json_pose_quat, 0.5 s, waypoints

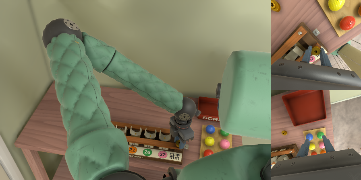R 669 -214 143, 0 0 -100, -26 -97 0, 44. L 556 4 67, 0 0 -100, -93 -36 0, 28. Base. Camera -148 223 1022, 74 -4 -67, -6 -100 -1
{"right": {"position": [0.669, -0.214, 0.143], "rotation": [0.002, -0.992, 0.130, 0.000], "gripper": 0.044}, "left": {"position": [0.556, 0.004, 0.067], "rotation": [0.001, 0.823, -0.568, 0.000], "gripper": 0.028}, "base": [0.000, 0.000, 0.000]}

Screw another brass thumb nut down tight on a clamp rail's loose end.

{"left": {"position": [0.555, 0.004, 0.067], "rotation": [0.001, 0.901, -0.433, -0.001], "gripper": 0.039}}
